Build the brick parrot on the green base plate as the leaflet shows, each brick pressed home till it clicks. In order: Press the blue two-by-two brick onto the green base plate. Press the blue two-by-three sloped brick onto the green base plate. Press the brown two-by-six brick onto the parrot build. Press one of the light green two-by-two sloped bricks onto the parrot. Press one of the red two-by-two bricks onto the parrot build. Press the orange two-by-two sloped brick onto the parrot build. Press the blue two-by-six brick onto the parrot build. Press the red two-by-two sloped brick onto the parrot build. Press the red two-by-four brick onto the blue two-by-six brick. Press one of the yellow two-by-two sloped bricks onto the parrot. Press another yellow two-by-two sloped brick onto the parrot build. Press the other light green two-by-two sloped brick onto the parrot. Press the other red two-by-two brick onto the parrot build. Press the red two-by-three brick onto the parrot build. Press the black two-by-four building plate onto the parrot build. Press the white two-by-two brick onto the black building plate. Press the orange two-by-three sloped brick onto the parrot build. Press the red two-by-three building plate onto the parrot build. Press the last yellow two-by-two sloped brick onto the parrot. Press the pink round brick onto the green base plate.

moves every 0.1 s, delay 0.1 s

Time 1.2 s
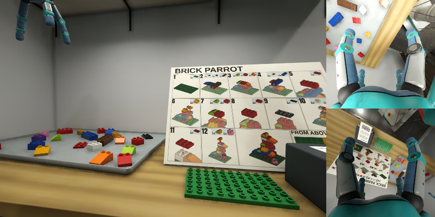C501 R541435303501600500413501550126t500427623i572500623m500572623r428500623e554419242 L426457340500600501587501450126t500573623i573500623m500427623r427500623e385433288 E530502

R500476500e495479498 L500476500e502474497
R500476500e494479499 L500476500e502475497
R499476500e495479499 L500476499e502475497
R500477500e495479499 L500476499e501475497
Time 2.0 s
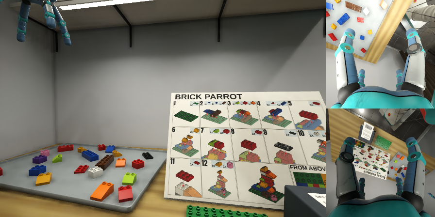C501 R540435302501600501413500550126t500427623i572500623m500572623r428500623e550420241 L427458341500600501587501450126t500573623i573500623m500427623r427500623e387431286 E530502

R498473498500500499500e498476497 L500477500e501476498
R498473498e498476497 L500477500e501476499
R498473498e499476497 L500476499e501476499
R498472497500500500500e499476496 L500476499e501476498
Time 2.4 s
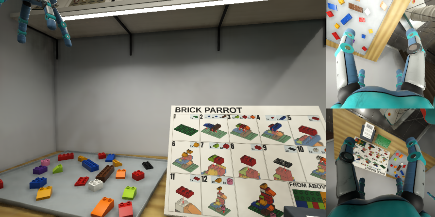C501 R540435302502600502413500550126t500427623i572500623m500572623r428500623e549420240 L427459341500600501587501450126t500573623i573500623m500427623r427500623e387430285 E530502

R499472497e499476497 L500476499e501476499
R499471498e499475497 L499475500e502476499
R498472498500500499500e499476497 L499475500e502476499
R498472498e498476497 L500475499e502476499
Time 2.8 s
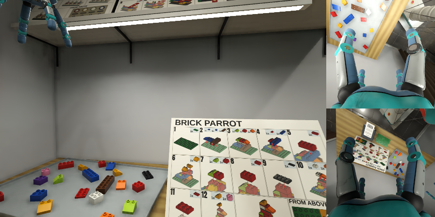C501 R540434301502600503413500550126t500427623i572500623m500572623r428500623e548420239 L427459341500600501587501450126t500573623i573500623m500427623r427500623e388430285 E530502

R498474499e499477498 L500477499e501477500
R499475499e500477499 L500477500e501477500
R499474499e500477498 L500476500e501477500
R499473499e500477498 L500475499e501477500
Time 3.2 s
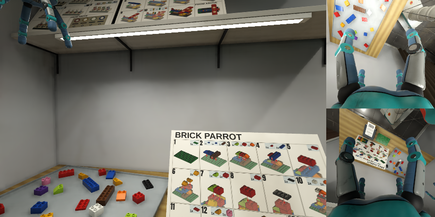C501 R539433300502600504413500550126t500427623i572500623m500572623r428500623e548420238 L427459341500600501587501450126t500573623i573500623m500427623r427500623e388430285 E530502

R499473499500500500500e499477498 L500476499e501477500
R499474499e499477499 L499477499e501477500
R499476500e500477499 L499478500e500478500
R500479500e501478500 L500480499e499479501
